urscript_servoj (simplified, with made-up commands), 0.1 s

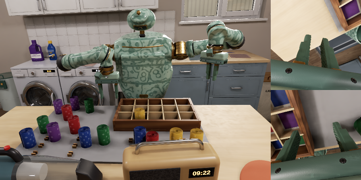R joints 99 38 -77 108 -133 128 25, 469 -155 135, 1 0 -100, 1 -100 0, 64. L joints 131 67 -100 111 153 -128 46, 433 342 213, 0 -1 -100, -69 -72 0, 20. Torso joints 276. Base. Camera 1314 63 504, -92 -9 -37, -8 100 -4
right: servoj([1.7247, 0.6630, -1.3371, 1.8917, -2.3184, 2.2261, 0.4309])
right: rq_move(107)
left: servoj([2.2807, 1.1738, -1.7536, 1.9315, 2.6744, -2.2304, 0.8080])
left: rq_move(208)
set_torso([0.276])
set_base([0.000, 0.000, 0.0000])

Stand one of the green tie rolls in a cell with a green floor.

right: servoj([1.7041, 0.8442, -1.3291, 2.0274, -2.2901, 2.2153, 0.3942])
left: servoj([2.2814, 1.1735, -1.7541, 1.9326, 2.6743, -2.2311, 0.8095])
set_base([0.000, 0.000, -0.0005])
